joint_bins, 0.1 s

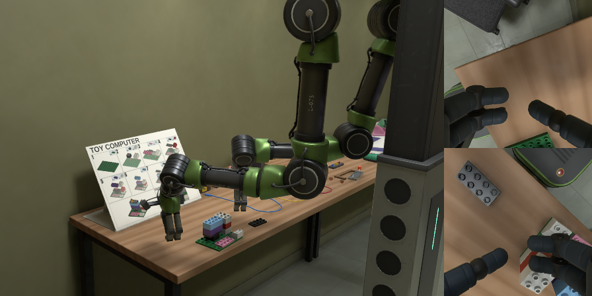R joints -46 8 84 -40 -92 -90, 429 40 78, 0 0 -100, -71 71 0, 19, tips 0 -19 129, 12 18 131, -12 17 130. L joints 25 -7 98 33 -67 123, 447 330 67, 0 0 -100, 90 -44 0, 19, tips 0 19 129, 12 -18 131, -12 -17 130. Torso joints 738. Base. Camera -494 1161 672, 64 -72 -26, -74 -67 2

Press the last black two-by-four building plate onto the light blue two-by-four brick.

136 121 132 129 134 127 38 128 128 128 128 128 128 128 128 128 128 128 128 128 128 128 40 128 128 128 128 128 128 128 128 128 128 128 128 128
